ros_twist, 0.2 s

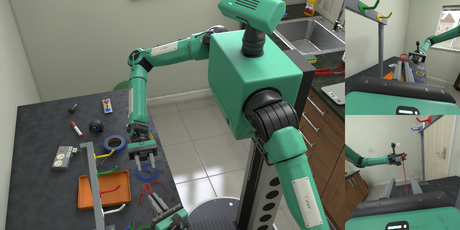R 454 92 320, 2 100 -1, 100 -2 0, 41. L 461 252 353, 37 -92 9, -92 -38 -6, 7. Base. Camera 560 942 1309, -18 -74 -65, -97 24 -1

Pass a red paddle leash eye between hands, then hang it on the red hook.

right_twist: {linear: {x: -0.002, y: -0.083, z: -0.026}, angular: {x: 0.00, y: 0.00, z: 0.00}}
right_gripper: {position: 0.041}
left_twist: {linear: {x: 0.017, y: 0.054, z: 0.037}, angular: {x: -0.19, y: -0.22, z: 0.90}}
left_gripper: {position: 0.000}
cmd_vel: {linear: {x: 0.000, y: 0.000}, angular: {z: 0.00}}
